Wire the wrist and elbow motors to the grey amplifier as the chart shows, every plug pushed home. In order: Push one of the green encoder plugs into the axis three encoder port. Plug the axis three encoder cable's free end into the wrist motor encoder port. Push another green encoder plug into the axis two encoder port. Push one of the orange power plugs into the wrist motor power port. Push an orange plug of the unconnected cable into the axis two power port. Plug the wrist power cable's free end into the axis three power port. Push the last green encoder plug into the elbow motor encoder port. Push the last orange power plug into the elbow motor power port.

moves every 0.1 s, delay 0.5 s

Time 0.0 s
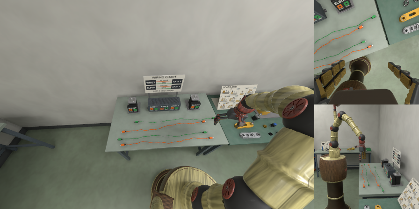C553 R626676338500600500597500474132e578540272

R499498499
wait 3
Re500505501
hold
Re499507499
Re499508499
Re499509499
R500497499e498509498
Re498510498
Re498511498
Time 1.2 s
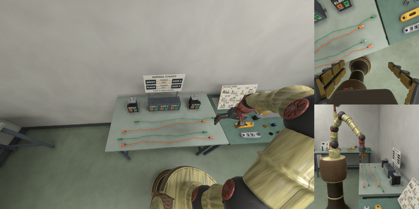C553 R626675338500600500597500474132e578540271

Re498511498
Re498513498
Re497514497
Re497515497
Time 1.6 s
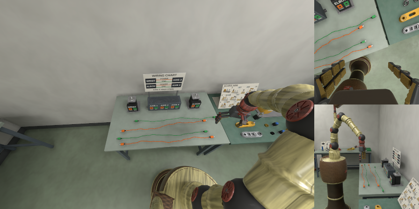C553 R626670338500600500597500474132e577538269

Re497515497
Re497515497
Re497515497
Re498515498
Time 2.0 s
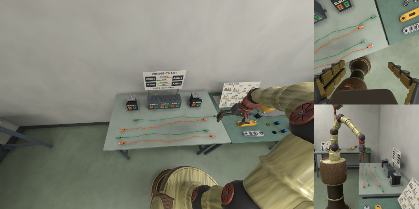C553 R626664338500600500597500474132e575536267

Re498514498
Re498514498
Re498514498
R499498499e498514499
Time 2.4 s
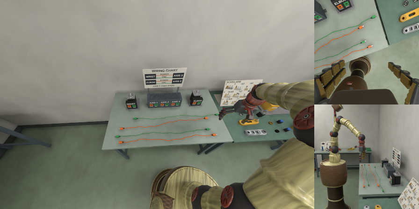C553 R626656338500600500597500474132e573534264

Re499514499
Re499514499
Re499514499
Re499514499
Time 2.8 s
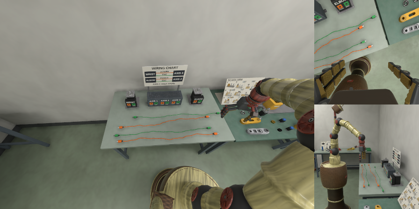C553 R626649338500600500597500474132e571533262

Re499514499
Re499514500
Re499514499
Re499514499
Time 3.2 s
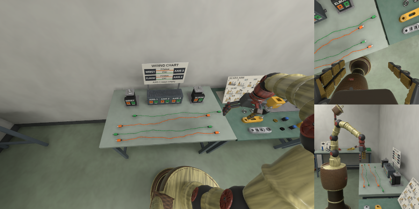C553 R626642338500600500597500474132e570532260

Re500514500
Re500514500
Re500514500
Re500514501
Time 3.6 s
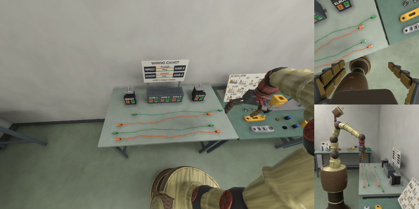C553 R626636338500600500597500474132e568531258

Re500514500
Re500514500
Re500514500
Re500514501
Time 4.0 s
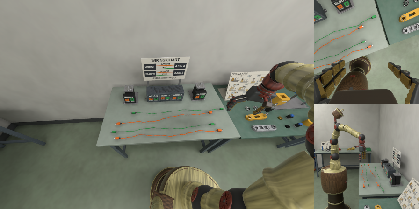C553 R626629338500600500597500474132e567530257

Re500514501
Re500514501
Re500514501
R500499499e500514501
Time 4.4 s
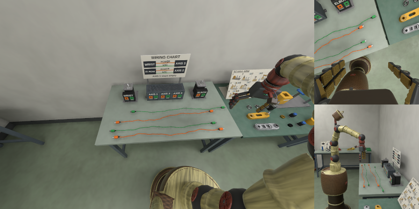C553 R626623338500600500597500474132e566529255

Re500514501
Re501514501
Re501514501
Re501514502
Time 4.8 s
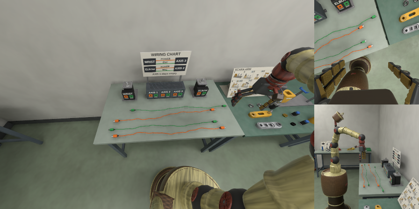C553 R626617338500600500597500474132e566529254

Re501514502
Re501514502
Re501514502
Re501514502
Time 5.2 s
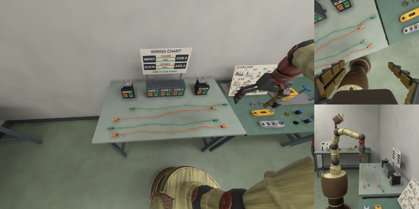C553 R627611338500600500597500474132e565529254

R499499499e501514502
Re501514502
Re501514502
R500499499e502514503
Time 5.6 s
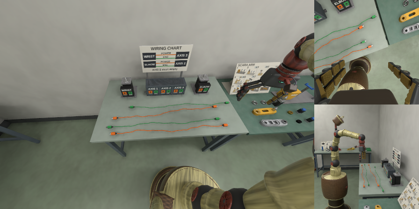C553 R627605338500600500597500474132e565528253

Re502514503
Re502514503
Re501514503
Re501513503
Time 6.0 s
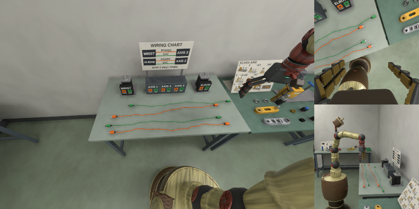C553 R626599338500600500597500474132e565528253

Re502510503
Re502507503
Re501505503
Re502504502
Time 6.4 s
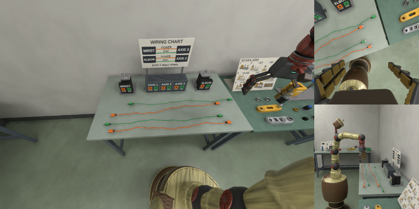C553 R626593338500600500597500474132e565528253

hold
hold
hold
R502501503501502499460
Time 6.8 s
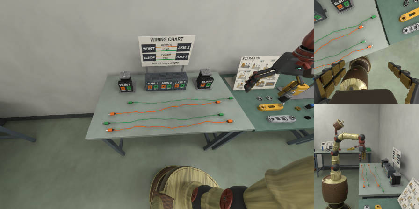C553 R627589338500600500597500474132e565528254

R506502508501505498460
R511506515502509497460
R515511520503513496500
R517516523504516495460
R517519524505517494460
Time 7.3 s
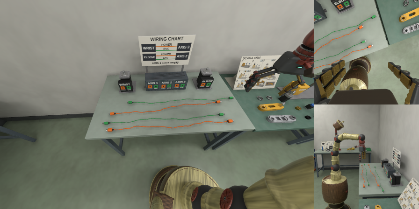C553 R627589338500600500597500474132e565528254

R517522524506518494460
R516524523506518494460
R516526522505518494460
R516526521505517494460
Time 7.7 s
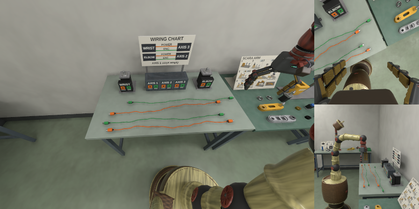C553 R631592345504600502592497461125e568530258

R515526521505517494461
R514527520505518493500
R514528520506518493500
R514529520506518494500
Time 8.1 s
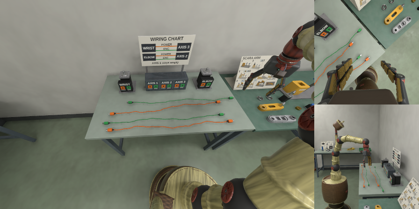C553 R639602355513599506578494438090e571532264

R514529519505518494500
R514529519505518494500
R514529518505517494500
R513527517505517494500
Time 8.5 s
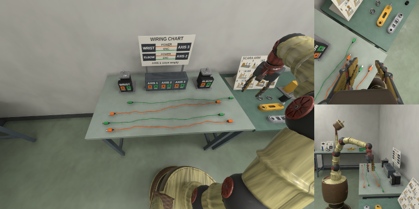C553 R645614365523597507558492419054e574536271

R511525516505515494500
R509521513504513495500
R507515509503510496500
R504508505502506497500
